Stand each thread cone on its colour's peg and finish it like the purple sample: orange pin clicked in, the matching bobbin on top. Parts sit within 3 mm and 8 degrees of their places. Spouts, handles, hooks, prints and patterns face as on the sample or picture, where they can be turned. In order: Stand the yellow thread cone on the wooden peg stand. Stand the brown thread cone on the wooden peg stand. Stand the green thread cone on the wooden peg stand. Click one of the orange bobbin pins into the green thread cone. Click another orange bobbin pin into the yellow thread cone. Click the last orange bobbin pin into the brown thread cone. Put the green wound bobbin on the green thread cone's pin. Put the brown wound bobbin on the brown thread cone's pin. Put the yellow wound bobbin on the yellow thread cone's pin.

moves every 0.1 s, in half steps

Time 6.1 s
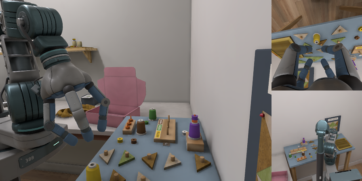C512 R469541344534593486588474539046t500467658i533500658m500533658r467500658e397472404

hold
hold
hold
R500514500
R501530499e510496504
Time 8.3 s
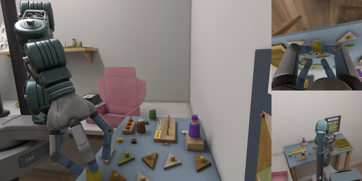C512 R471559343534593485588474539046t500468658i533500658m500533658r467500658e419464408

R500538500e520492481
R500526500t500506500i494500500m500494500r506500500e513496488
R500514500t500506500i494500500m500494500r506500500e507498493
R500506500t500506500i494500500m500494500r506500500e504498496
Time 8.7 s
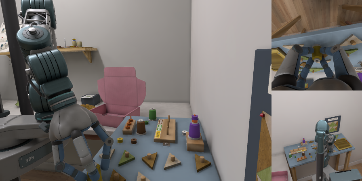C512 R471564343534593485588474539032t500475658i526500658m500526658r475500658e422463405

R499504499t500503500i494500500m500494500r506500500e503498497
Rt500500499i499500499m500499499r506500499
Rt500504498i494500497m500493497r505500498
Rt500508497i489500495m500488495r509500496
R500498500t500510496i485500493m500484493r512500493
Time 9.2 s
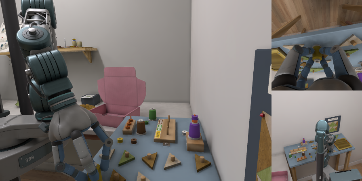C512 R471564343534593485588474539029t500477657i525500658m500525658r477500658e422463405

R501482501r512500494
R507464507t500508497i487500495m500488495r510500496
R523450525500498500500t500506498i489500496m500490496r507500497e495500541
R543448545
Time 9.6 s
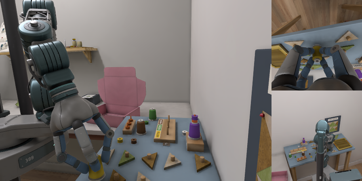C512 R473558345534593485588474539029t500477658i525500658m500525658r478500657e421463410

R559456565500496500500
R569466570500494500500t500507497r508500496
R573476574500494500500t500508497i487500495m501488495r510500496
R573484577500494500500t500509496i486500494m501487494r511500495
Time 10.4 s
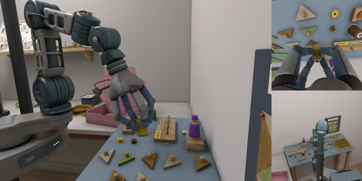C512 R503548376535593488585474546028t500477657i524500658m500524658r478500657e420462415

R573500577501494499500t500507497i488500495m501488495r509500496
R572502575501494499500t500506498i489500496m501490496r507500497
R568506571t500507497i489500495m501489496r508500497
R559510562499496499500m501490496r507500497
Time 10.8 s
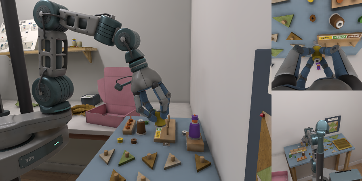C512 R518548392535593490583474549029t500477658i524500658m500525658r478500657e429463416

R544512543i488500495m501489496r508500497
R526510525501498499500i489500495m501490496r507500497
R511508512501498499500m501490496
R504508504m501490496
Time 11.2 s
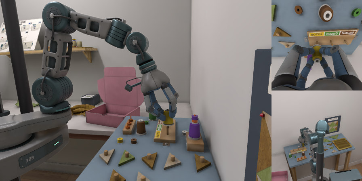C512 R524551399535593490582474550029t500477657i524500658m500525658r478500657e435465417

Rt500506498m501490496
Rm501490496
Rm501490496
Rm501490496
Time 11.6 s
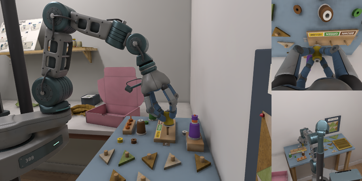C512 R525551399536593490582474551029t500477658i524500658m500525658r478500657e435465417

Rt500507497m502490496
Rm502490496
Rm502490496
Rm502490495
Rm502490495
Rm502490496
Rm502490496
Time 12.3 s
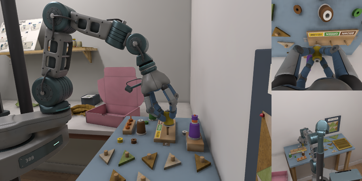C512 R525551399536593490582474551029t500477658i524500658m500525657r478500657e435465417

R500502497503500503500m502490496
R499504496506500506500m502490496
R499506496m502490496
R499508499m502490496
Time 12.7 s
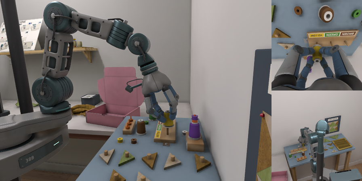C512 R524552398533594492583475550029t500477658i524500658m500525658r478500657e436465415

R499510501m502490496
R500512500i488500495m502490496
R500500500t500507497i487500495m502488496r508500497
Rm502488495r509500496
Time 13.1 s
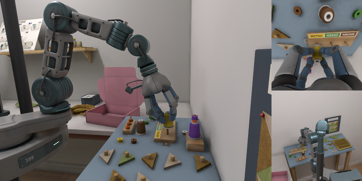C512 R524553399534594493583475550029t500477657i524500658m500525658r477500657e437465415

Rt500508497i487500494m502488495
Rm502488495
Rm502488495
Rm502488495
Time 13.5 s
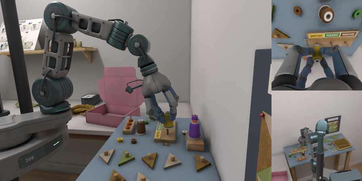C512 R524553399533594493583475550028t500477657i524500658m500525658r478500657e437465415

R500500500m502488495
R500494500t500506498i488500495m502490497r506500498
R500486500m502490497
R500488500t500507497m502490496
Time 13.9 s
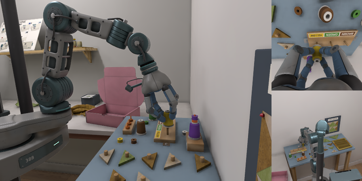C512 R524552399533594493583475550029t500477658i524500658m500525658r477500657e436465415

R500494500m502490496
Rm502490496
Rm502490496r507500497
Rm502489496
Rm502489496r508500497
Rm502489496
Rm502489495
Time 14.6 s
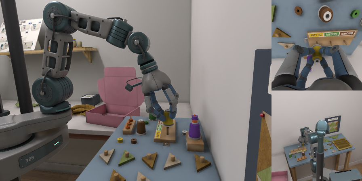C512 R524551399533594493583475550029t500477658i524500658m500525658r477500657e436465415

Rm502489495
Rm502489495
Rm502489496
R500502500m502489496
R500504500m502489496
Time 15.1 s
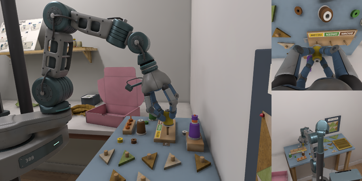C512 R524551399533594493583475550029t500477658i524500658m500525658r477500657e436465415

R500506500m502489495
R499510499m502489495
R499512499i487499494m502489495
R500512500m502489496
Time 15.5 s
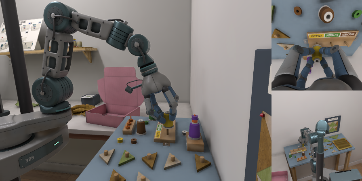C512 R524553399533594492583475550029t500477658i524500658m500525658r477500657e437465415

R500510500i488499495m502489496
R500512500t500508497i487499494m502488495r509499496
R501512499i486499494m502487495
R503512500m502487495
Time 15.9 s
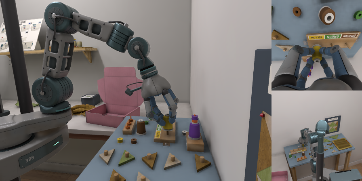C512 R524555399533594493583475550029t500477657i524500658m500525658r477500657e437465415

R503512500m502487495
R500512500t500509496i485499493m502486494r510499495
R500512500i485499493m503486494
R501512499i485499493m503486494r510499496
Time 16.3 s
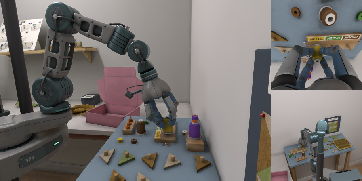C512 R524558399533594493583475550028t500477657i524500658m500525658r478500657e438466415

R501512499i485499493m503486494r510499496
R501512499t500507497i487499494m502488495r508499497
R503512500t500508497i486499494m503487495r509499497
R503512500i485499493m503486494r510499496
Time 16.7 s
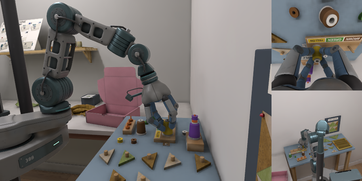C512 R524561399533594493583475550028t500477657i524500658m500525658r478500657e440466415

R501510499i485499493m503486494r510499496
R500500500i485499493m503486494r509499496
Rm503486494r509499496
Rm503486494r509499496
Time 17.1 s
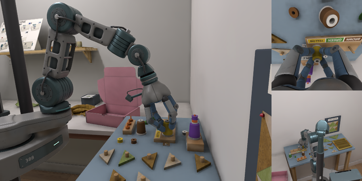C512 R524561399533594492583475550028t500477657i524500658m500524658r478500657e440466415

Ri485499493m503486494r509499496
Ri485499494m503486494r509499496
Ri485499493m503486494r509499496
Rt500506498i490499496m502490496r507499497
Rt500502499i497500499m501497499r502500499
R501500499t500499500i501500500m500501500r499500500
Rt500496500i503500500m500503500r497500500
Rt500495500i505500500m500505500r494500500
Rt500494500i505500499m500505499r493500500
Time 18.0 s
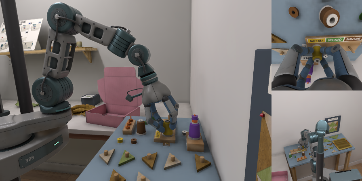C512 R524561399533594492583475550037t500472658i528500658m500528658r474500657e440466415

Rt500496500m500503499r495500500
Ri501500500
R500496500t500497500i503500500m500503500r496500500
R500478500r497500500
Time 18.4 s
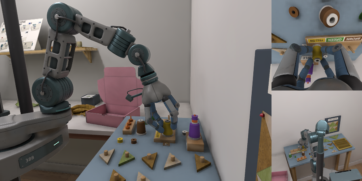C512 R524560399533594493583475550044t500468658i532500658m500532657r469500658e440466415

R497460503i502500500
R484452510500502500500
R466456519499506499500
R438470534497514497500
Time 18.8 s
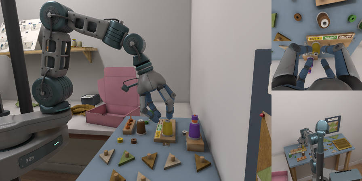C512 R519551401534594491584474548047t500467658i533500658m500533658r467500658e432464417

R420484546496518496500
R417496549496520496500
R424504542496518496500
R446510530497512497500
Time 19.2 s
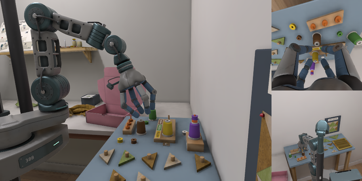C512 R503550411536592484588472537047t500467658i533500658m500533658r467500658e415462425

R467510518499508499500
R484510510
R493506504
R497504500
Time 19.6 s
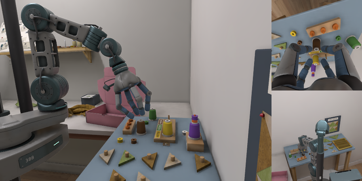C512 R499552413536592483589471535047t500467658i533500658m500533658r467500658e411462426

hold
R500500500
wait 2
R501502499
R503516497500492500500
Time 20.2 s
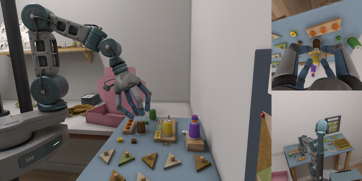C512 R500552412536592483589472536047t500467658i533500658m500533658r467500658e411462426

R506530494500486500500
R506542494500486500500
R503546497500490500500t500505500i495500500m500495500r505500500
R501538499500494500500
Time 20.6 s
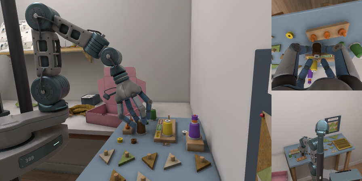C512 R501561412537592486586472544043t500469658i531500658m500531658r469500658e415462425

R500526500t500505500i495500500m500495500r505500500
R499516501t500505500i495500500m500495500r505500500
R500508500t500505500i495500500m500495500r505500500
Rt500505500i495500500m500495500r505500500
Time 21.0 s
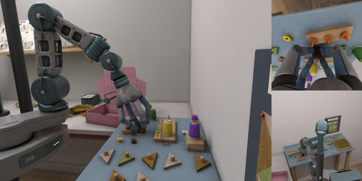C512 R501564412537592486585472544031t500475658i526500658m500526658r474500658e418462425

Rt500501500i499500500m500495500r502500500
Rt500502499i497500499m500497499r503500499
Rt500505497i492500496m500493496r508500496
R500498500t500509496i487500494m500489494r512500494
R501480501t500509496i486500494m500488494r513500494
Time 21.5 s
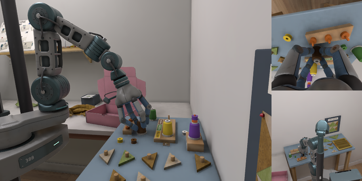C512 R501564412537592486585472544028t500476657i525500657m500523657r476500657e418462425

R507458504
R531446518500496500500t500506498i491500496m500493497r508500497
R557444531500492500500
R580456543500488500500
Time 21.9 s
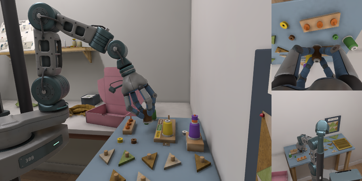C512 R509553416538592488584472547028t500476657i525500657m500524657r476500657e418462425

R589470547500488500500e570510510
R589486547500488500500e576516513
R580496546500490500500i489500496m500492497r509500496
R559502532501492499500t500507497i488500495m500490496r510500496
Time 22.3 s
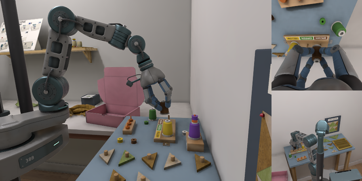C512 R527550427538592491580473554028t500476657i525500657m500524657r476500657e433465427

R538504519t500508496i487500494r512500495
R520504509
R510504504t500506498i491499496m500493497r508499497
R503504503r508499497
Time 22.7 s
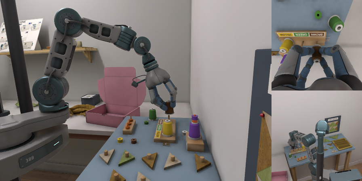C512 R531551429538592491579472555028t500476657i525500657m500524657r476500657e438467428

Ri491499496r508499497
R499500499500498500500r508499497
R499500499
hold
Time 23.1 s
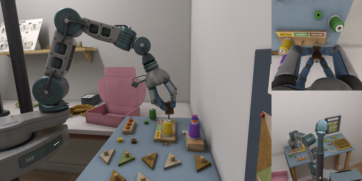C512 R531551429538592492579472555028t500476657i525500657m500524657r476500657e438467427

hold
hold
R500500500500500503500
R500502500500500511500
R501504499501500513500
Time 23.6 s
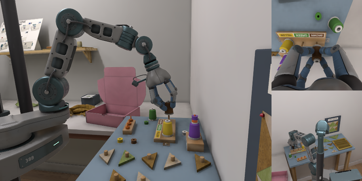C512 R530552429534594492580476555028t500476657i525500657m500524657r476500657e440468427

R502508496
R499510499500500503500
R499512501
R500512500
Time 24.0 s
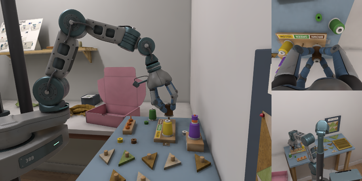C512 R531554429532594492580478555028t500476657i525500657m500524657r476500657e442469427

R500512500
R500512500
R500512500
R500510500i491499496m501493498r508499497
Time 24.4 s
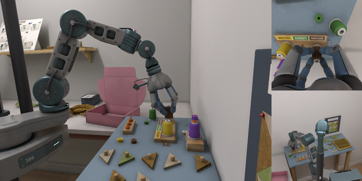C512 R531557429532594492580478555028t500476657i525500657m500524657r476500657e443469427

R500510500i490499496m501494498r508499497
R500512500t500506497i490499496m501493498r508499497
R499512499i490499496m501493497r508499497
R499510499i490499496m501493497r508499497
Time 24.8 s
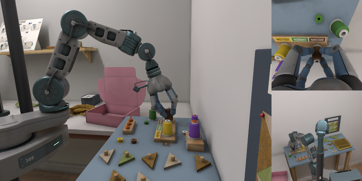C512 R530559429532594492580478555028t500477657i525500657m500524657r476500657e444469427

R500510500i490499496m501493497r508499497
R500512500i490499497m501493498r508499497
R500512500i490499496m501493498r508499497
R500510500i490499496m501493498r508499497
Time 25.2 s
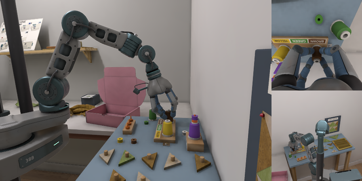C512 R531561429532594492580478555028t500477657i524500658m500524657r476500657e445470427

R500500500t500507497i489499495m501492497r509499496
Ri489499495m501491496r510499496
Ri489499495m501491496r510499496
Ri489499495m501492496r510499496
Ri489499495m501492497r510499496
Ri489499495m501492497r510499496
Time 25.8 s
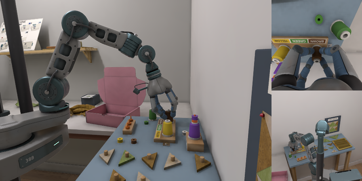C512 R531561429532594492580478555028t500477657i524500657m500523657r476500657e445470427

Rt500506498i490499496m501493498r508499497
Rt500502499i496499499m500497499r503499499
Rt500499500i501500500m500501500r499500500
Rt500497500i503500500m500503500r497500500
Rt500496500i505500500m500505500r495500500
hold
Rt500497500
hold
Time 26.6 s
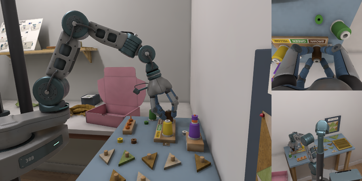C512 R531561429532594492580478555038t500471657i530500658m500529657r471500657e445470427

R500498500t500496500i503500500m500503500r497500500
R499484499t500496500m500504500r497500500
R499466499r497500500
R493454507
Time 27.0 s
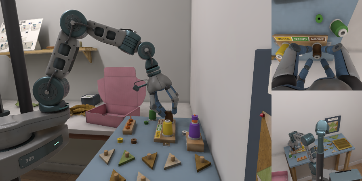C512 R530556429532594492580478555046t500467657i532500658m500532657r468500657e443469427

R483452519500496497500
R464462540502488493500
R444478557500480489500
R439492564499478487500
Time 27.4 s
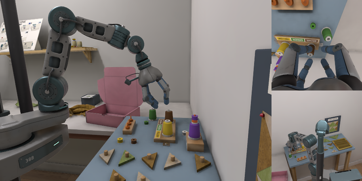C512 R522550438539592496573473563047t500467657i532500658m500533657r467500657e432465429

R443502560499478490500
R458508543499484493500
R473510526500492494500
R487508515501496499500
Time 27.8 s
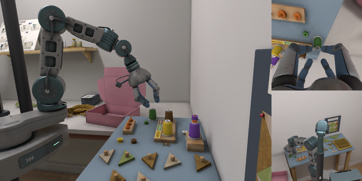C512 R514551447544590499564469570047t500467657i532500658m500533657r467500657e422463431

R494506506500498500500
R499504501
R499502501
hold
hold
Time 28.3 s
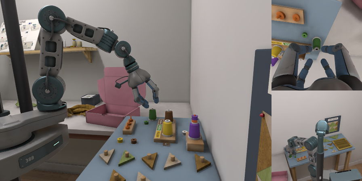C512 R513552447544590500564469570047t500467657i532500658m500533657r467500657e421463431

hold
R504516499
R508532500
R508544500
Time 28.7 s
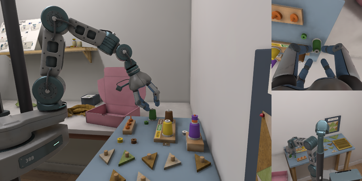C512 R514555447544590499564469570047t500467657i532500658m500533657r467500657e424464431

R504546499t500505500i494500500m500495500r505500500
R501538499
R500526500i494500500m500495500r505500500
R500514500t500505500i494500500m500495500r505500500
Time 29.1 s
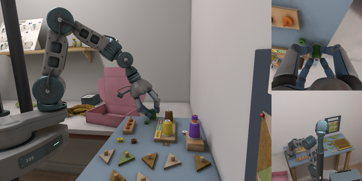C512 R515564447544590499564469571037t500472657i527500658m500528657r472500657e428465432

R500508500t500505500i494500500m500495500r505500500
R500504500t500505500i494500500m500495500r505500500
Rt500499500i500500499m500495500r500500499
Rt500501500i497500499m500499500r503500499
Rt500505498i492500496m500494497r508500497
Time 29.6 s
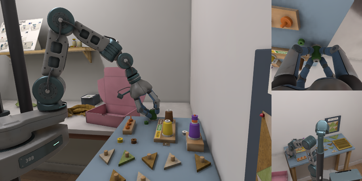C512 R515564447544590500564469570031t500474658i524500658m500524658r473500658e429465433

R499498499t500509497i487500495m500491495r513500495
R499482499t500509496i486500494m500488494r514500494
R502460496i486500494m500489495
R508434482t500507497i488500495m500492497r511500496
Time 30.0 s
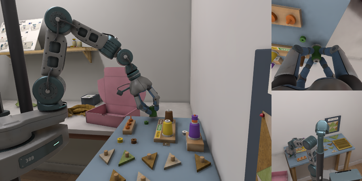C512 R515560447544590499564469570028t500476657i523500658m500523657r475500657e427465432

R515420464t500506498i490500496m500493498r509500497e474492481
R523426440i489500496m500493497e485494476
R529442420t500507497i488500495m500491496r511500496e501496469
R535468406501500501500t500508496i487500494m500490495r512500495e516500465
